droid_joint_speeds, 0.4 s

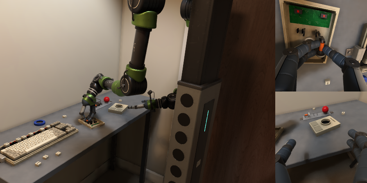R joints -93 -35 98 -93 -51 -143, 289 -59 895, 94 -4 -34, -5 -100 -1, 111, tips 0 -65 145, 12 64 147, -12 64 147. L joints -17 1 83 -47 -98 -74, 442 217 830, 0 15 -99, -1 99 15, 8, tips 0 11 145, 12 -10 146, -12 -17 147. Torso joints 748. Base. Camera -537 1038 1417, 58 -76 -30, -78 -62 8

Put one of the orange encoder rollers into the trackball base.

[0.00, 0.00, 0.00, 0.00, 0.00, 0.00, 0.12, 0.000, 0.000, 0.000, 0.000, 0.000, 0.000, 0.000, 0.000, 0.000, 0.00, 0.00, 0.00, 0.00, 0.00, 0.00, 0.91, 0.000, 0.028, 0.010, 0.000, -0.025, 0.009, 0.000, -0.026, 0.007, 0.000, 0.000, 0.000, 0.000]
